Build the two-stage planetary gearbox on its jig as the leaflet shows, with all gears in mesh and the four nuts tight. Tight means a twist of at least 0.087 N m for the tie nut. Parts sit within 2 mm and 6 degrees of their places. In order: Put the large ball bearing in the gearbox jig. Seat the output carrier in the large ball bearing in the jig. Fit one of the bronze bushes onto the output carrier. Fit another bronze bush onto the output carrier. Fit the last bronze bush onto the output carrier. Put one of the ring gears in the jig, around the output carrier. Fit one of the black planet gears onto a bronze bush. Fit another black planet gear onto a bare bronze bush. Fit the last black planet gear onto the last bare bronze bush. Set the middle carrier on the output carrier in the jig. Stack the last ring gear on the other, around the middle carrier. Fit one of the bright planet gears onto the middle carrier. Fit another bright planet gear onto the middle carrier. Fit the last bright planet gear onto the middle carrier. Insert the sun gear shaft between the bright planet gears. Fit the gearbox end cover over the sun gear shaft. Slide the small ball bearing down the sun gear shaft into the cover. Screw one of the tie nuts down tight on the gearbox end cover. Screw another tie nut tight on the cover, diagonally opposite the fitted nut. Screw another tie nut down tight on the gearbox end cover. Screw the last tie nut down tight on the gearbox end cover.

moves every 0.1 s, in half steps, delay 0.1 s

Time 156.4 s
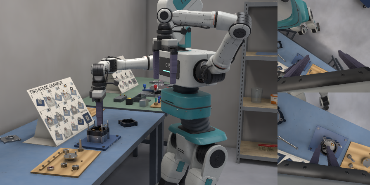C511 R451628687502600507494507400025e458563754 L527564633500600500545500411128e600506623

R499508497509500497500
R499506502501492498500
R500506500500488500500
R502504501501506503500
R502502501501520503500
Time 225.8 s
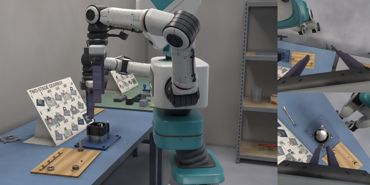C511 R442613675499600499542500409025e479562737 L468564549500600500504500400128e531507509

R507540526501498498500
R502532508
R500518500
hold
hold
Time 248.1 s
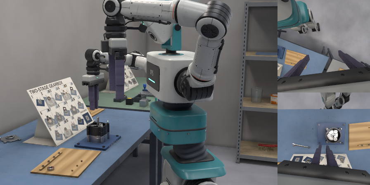C511 R442611697500600500456500410020e493556750 L484558534500600500524500403128e553500507

B513501551
R498500499 L501500498 B515501560
B517501567
B518501572
R498500499 B518501574
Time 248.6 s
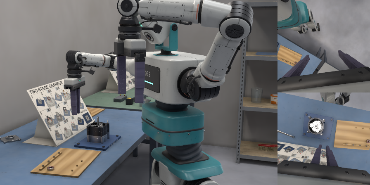C511 R420611666500600500478500402020e452556728 L499558518500600500545500411128e575501509

B518501576
B518502575
B518502572
B517501567
B515500561
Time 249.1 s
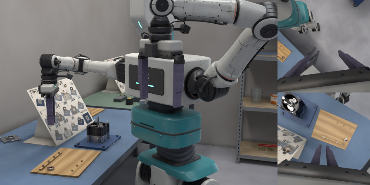C511 R404611624500600500507500400020e418556693 L521558504500600500569500427128e596501517

R501500503 B513500552
B510501542
B508501531
L500500500 B505500520
R499500502
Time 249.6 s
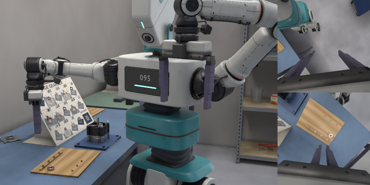C511 R400611598500600500523500403020e404556671 L535558499500600500580500440128e606501523

R499500504 L496498502
hold
R500500500 L500500500
hold
hold
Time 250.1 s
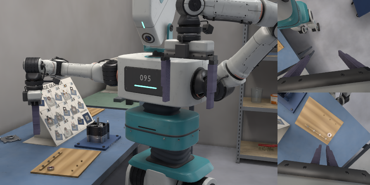C511 R400611598500600500524500403020e404556672 L535558500500600500580500440128e606500523

hold
R492502509500504500500
R480506520500508500500
R462512540500516500500
R447518556500522500538
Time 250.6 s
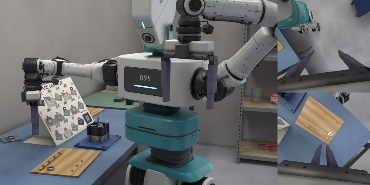C511 R396612601500600500520500402020e407555676 L535558500500600500580500440128e606500523

R436522565500526500500
R431524572500530500500
R430524574500530500500
R427522574499530502500
R427524574501530503500
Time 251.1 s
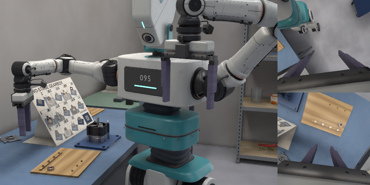C511 R378618620501600500493500400058e415553687 L535558500500600500580500440128e606500523

R428524573502530501500
R428524573502530501500
R428522573502530501500e502504504
R430522574500530500500e498508499
R432524575499530502500
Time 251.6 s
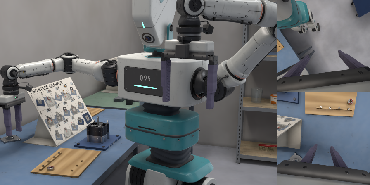C511 R359624641501600500465500406058e416553689 L535558500500600500580500440128e606500523

R436524580501532503500
R442524584502534501500
R450522587502532501500
R457522591502528501500
R466522595501528503500
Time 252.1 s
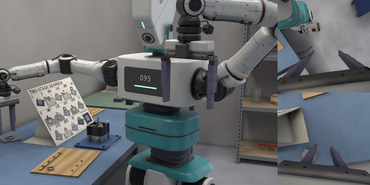C511 R343631664501600500438500421058e414554686 L535558500500600500580500440128e606500523

R477522597501530503500
R480522592502528501500
R483522580502524501500
R490524548502514501500
R495526518
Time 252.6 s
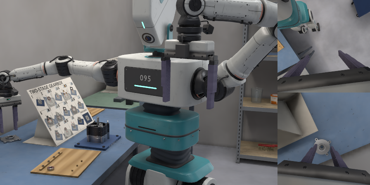C511 R338637689500600500421500439058e411555683 L535558500500600500580500440128e606500523

R498516503
R500504500
R500500500500500500500
R500500500
hold
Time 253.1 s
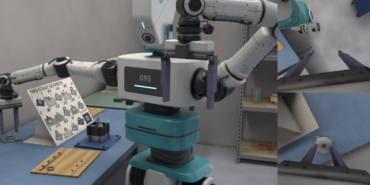C511 R338640690500600500420500440058e411556682 L535558500500600500580500440128e606500523

hold
hold
R500508500
R500516500
R499524497
R499526497
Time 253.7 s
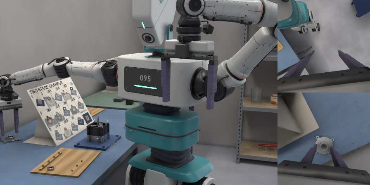C511 R338641690500600500420500439058e410556682 L535558500500600500580500440128e606500523

R498522499
R499514502
R500506500
hold
hold
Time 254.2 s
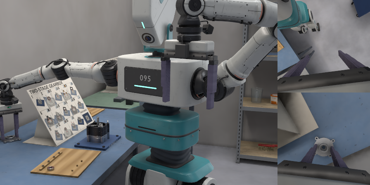C511 R338646689500600500420500439058e409558680 L535558500500600500580500440128e606500523

R500500500500500500460
R500500500500500500460
R500500500500500500460
hold
R500500500500500500460
R500500500500500500490
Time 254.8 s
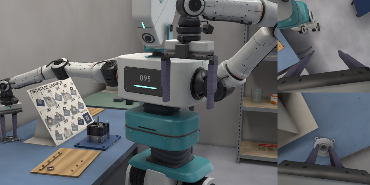C511 R338646690500600500420500439041e409558680 L535558500500600500580500440128e606500523

R500500500500500500490
R500500500500500500490
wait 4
R500490500
R500478500
R501460498
R500444488
R502438461500490500500
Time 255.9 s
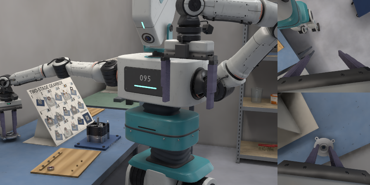C511 R338638689500600500420500439041e411555683 L535558500500600500580500440128e606500523

R506442430500478500500
R507446413500474500500
R507450409498472499500
R512452409498470499500
R520454411498470499500
